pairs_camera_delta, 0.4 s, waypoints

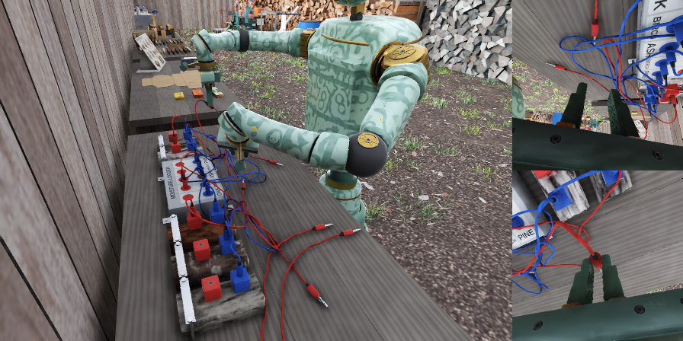R -175 -262 1133, 2 85 52, -14 -51 85, 12. L -49 -56 893, -3 28 96, -99 -17 2, 28. Base. Camera 578, 0 -86 -51

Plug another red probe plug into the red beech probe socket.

R: position x=-100 y=-14 z=+8 rotation rx=-3.8 ry=-13.0 rz=+24.3 grip=-12 | L: position x=+0 y=+0 z=+0 rotation rx=-0.7 ry=+0.1 rz=+0.5 | base forward=+0 left=+0 turn_left=+0.1
